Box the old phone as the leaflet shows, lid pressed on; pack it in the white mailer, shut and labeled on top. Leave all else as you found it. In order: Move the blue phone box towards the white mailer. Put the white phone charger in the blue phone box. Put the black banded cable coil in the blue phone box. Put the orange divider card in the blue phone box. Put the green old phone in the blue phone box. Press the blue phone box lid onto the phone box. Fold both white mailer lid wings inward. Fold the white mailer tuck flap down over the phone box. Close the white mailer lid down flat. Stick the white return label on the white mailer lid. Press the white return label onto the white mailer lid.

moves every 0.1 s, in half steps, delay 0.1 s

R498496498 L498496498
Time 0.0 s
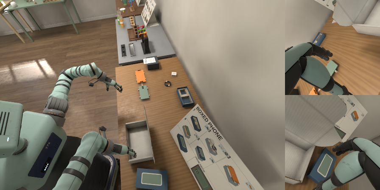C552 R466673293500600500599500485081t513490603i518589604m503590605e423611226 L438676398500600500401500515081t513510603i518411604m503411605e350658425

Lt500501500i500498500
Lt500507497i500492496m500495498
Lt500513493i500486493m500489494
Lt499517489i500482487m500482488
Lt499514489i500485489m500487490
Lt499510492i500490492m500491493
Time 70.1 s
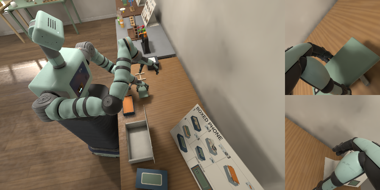C552 R500634394500600499599500490081t513490603i518589604m503590605e459615327 L481708416500600500401500484067t513500605i517421606m503420605e418693471

L450476407e490526406
L436482413e474522412
L423486427e457520427
L411490446e443518447
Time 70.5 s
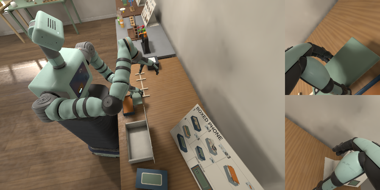C552 R500634393500600500599500490081t513490603i518589604m503590605e459615327 L468705400500600500401500484067t513500605i517421606m503420605e412698452

L417494466
L434496481
L458498491
L482498496
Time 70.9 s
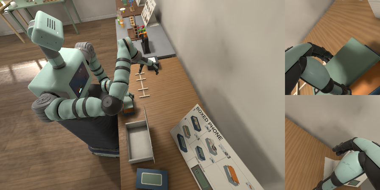C552 R500634393500600500599500490081t513490603i518589604m503590605e459615327 L454705395501600500401501484067t513500605i517421606m503420605e401700447

hold
hold
L498496500
hold
hold
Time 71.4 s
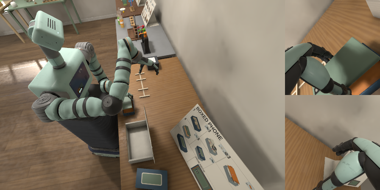C552 R500634393500600500599500490081t513490603i518589604m503590605e459615327 L454705395500600500401500484067t513500605i517421606m503420605e400700447

L496498502
hold
hold
hold
L498512500494502498500
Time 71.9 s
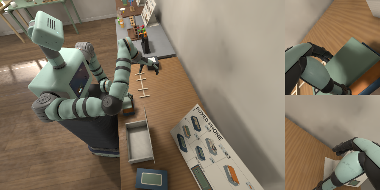C552 R500634393500600500599500490081t513490603i518589604m503590605e459615327 L454705396500600500401500484067t513500605i517421606m503420605e400700448

L498528502488502498500
L498532504486502498500e523492564
L500528504486502498500
L500520502492500498500t499487501i501509501
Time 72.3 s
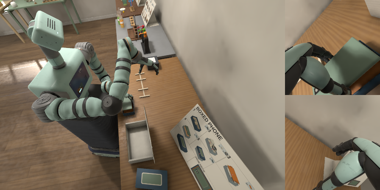C552 R500634393500600500599500490081t513490603i518589604m503590605e459615327 L454711396501600492401500486067t513500605i517421606m503420605e404699460

L498512500
L498508498
L496504498
L496502502
